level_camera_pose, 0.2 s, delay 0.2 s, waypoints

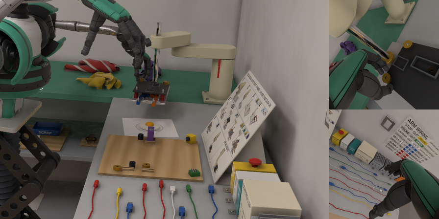R -95 257 1175, 0 100 0, 100 0 -7, 96, tips 15 -12 123, 21 106 124, 4 106 125, -13 107 122, -28 104 102. L -52 576 2202, 1 100 -1, -58 0 -82, 31, tips 15 -23 124, 24 -69 125, 6 -69 125, -9 -40 60, -21 -40 54. Base. Camera 713, 2 31 95, 100 -8 0
R476564544500600500600500493096t500500500i500500500m500500500r500500500l500500500 L487644800501600499442500418031t500500500i500500500m500500500r500500500l500500500 B500500500

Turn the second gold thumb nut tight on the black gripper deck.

L487644801500600500524500403032t500501500i500499500m500499500r499499504l500500505
